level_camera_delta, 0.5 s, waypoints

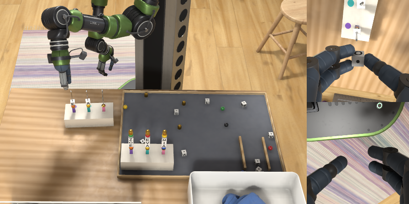R -208 1597 1721, 0 100 0, -62 0 -78, 27, tips 0 -23 145, 12 22 147, -12 22 147. L -281 1083 1099, 1 100 0, 14 0 -99, 10, tips 0 15 145, 12 -13 146, -12 -12 146. Base. Camera 2102, 2 73 68, 100 -2 0

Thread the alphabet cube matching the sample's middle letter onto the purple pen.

R500500500500500500499t500500500i500500500m500500500 L498506501500503501490t500491497i500507497m500506498 B500500500
